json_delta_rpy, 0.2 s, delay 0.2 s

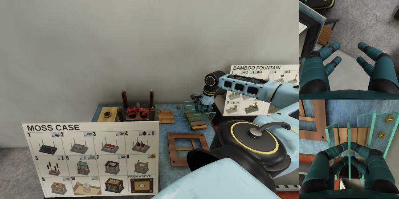R 267 -563 143, 0 0 -100, 86 -52 0, 0, tips 19 -6 129, 19 7 130, -19 7 130, -19 -6 130. L 444 392 252, 1 0 -100, 10 100 0, 36, tips 19 26 131, 19 -26 131, -19 -26 131, -19 26 131. Base. Head -39 44. Camera 116 -52 654, 56 -45 -70, -62 -78 0

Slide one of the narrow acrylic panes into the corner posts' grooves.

{"right": {"position": {"x": 0.4, "y": -0.2, "z": 37.2}}}
